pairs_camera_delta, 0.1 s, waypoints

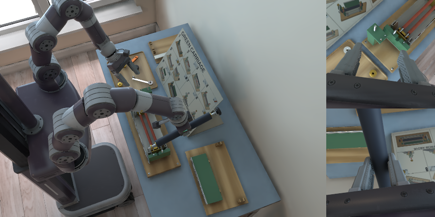R 83 83 1353, 20 37 91, -43 -80 42, 30. L -147 -142 1564, 55 68 49, -55 73 -39, 70. Base. Camera 1474, -2 -47 -88

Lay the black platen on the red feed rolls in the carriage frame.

R: position x=-60 y=-20 z=+27 rotation rx=-6.4 ry=-16.6 rz=-26.7 grip=-10 | L: position x=-1 y=-1 z=-1 rotation rx=+0.3 ry=-0.1 rz=+0.0 | base forward=+0 left=+0 turn_left=+0.0
